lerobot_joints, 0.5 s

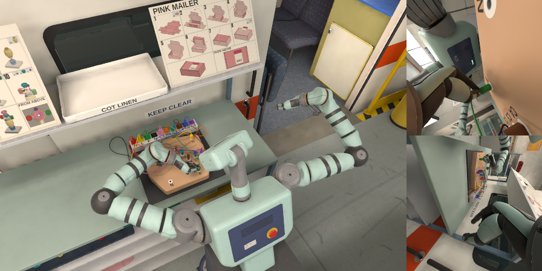R joints 135 134 -87 110 -64 77 63, 478 -433 181, 74 -5 -67, 8 100 2, 16, tips 12 19 105, 12 59 105, 5 36 62. L joints 118 83 -85 122 -30 73 4, 403 66 85, 8 -86 -51, 100 9 -1, 0, tips 12 -39 102, 13 -48 106, 6 -36 58. Torso joints 59. Base. Camera -220 322 1096, 58 -27 -76, -44 -90 -2
{"right_j1.pos": 134.8, "right_j2.pos": 133.7, "right_j3.pos": -86.6, "right_j4.pos": 109.5, "right_j5.pos": -63.6, "right_j6.pos": 76.6, "right_j7.pos": 62.9, "right_grip.pos": 20, "right_thumb_x.pos": 12.4, "right_thumb_y.pos": 19.1, "right_thumb_z.pos": 104.6, "right_index_x.pos": 12.5, "right_index_y.pos": 59.2, "right_index_z.pos": 105.1, "right_middle_x.pos": 5.3, "right_middle_y.pos": 36.4, "right_middle_z.pos": 62.1, "left_j1.pos": 117.6, "left_j2.pos": 83.1, "left_j3.pos": -84.8, "left_j4.pos": 122.4, "left_j5.pos": -29.9, "left_j6.pos": 72.5, "left_j7.pos": 4.5, "left_grip.pos": 0, "left_thumb_x.pos": 11.7, "left_thumb_y.pos": -39.3, "left_thumb_z.pos": 102.2, "left_index_x.pos": 13.2, "left_index_y.pos": -47.9, "left_index_z.pos": 106.2, "left_middle_x.pos": 5.8, "left_middle_y.pos": -36.5, "left_middle_z.pos": 57.6, "t1.pos": 59.3, "forward.pos": 0.0, "left.pos": 0.0, "turn_left.pos": 0.0}

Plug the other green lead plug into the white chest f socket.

{"right_j1.pos": 134.9, "right_j2.pos": 134.0, "right_j3.pos": -86.2, "right_j4.pos": 109.7, "right_j5.pos": -63.7, "right_j6.pos": 76.9, "right_j7.pos": 63.0, "right_grip.pos": 20, "right_thumb_x.pos": 12.3, "right_thumb_y.pos": 19.2, "right_thumb_z.pos": 104.6, "right_index_x.pos": 12.4, "right_index_y.pos": 58.7, "right_index_z.pos": 105.0, "right_middle_x.pos": 5.3, "right_middle_y.pos": 36.5, "right_middle_z.pos": 62.0, "left_j1.pos": 118.3, "left_j2.pos": 83.9, "left_j3.pos": -84.2, "left_j4.pos": 122.5, "left_j5.pos": -30.2, "left_j6.pos": 73.3, "left_j7.pos": 5.3, "left_grip.pos": 19, "left_thumb_x.pos": 12.5, "left_thumb_y.pos": -19.1, "left_thumb_z.pos": 104.4, "left_index_x.pos": 12.6, "left_index_y.pos": -60.2, "left_index_z.pos": 104.9, "left_middle_x.pos": 4.8, "left_middle_y.pos": -36.5, "left_middle_z.pos": 61.2, "t1.pos": 58.9, "forward.pos": 0.0, "left.pos": 0.0, "turn_left.pos": 0.0}
